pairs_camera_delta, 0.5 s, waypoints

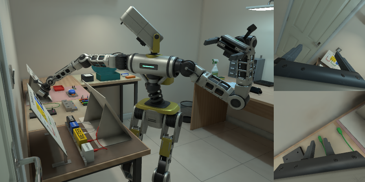R -751 84 1520, -64 76 14, -13 -28 95, 30. L 313 -157 788, -80 25 -54, -57 -59 57, 110. Base. Camera 581, 2 -96 -28

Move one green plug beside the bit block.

R: position x=-21 y=+31 z=+6 rotation rx=-0.1 ry=-0.9 rz=+2.7 | L: position x=+0 y=+0 z=+0 | base forward=+0 left=+0 turn_left=+0.0
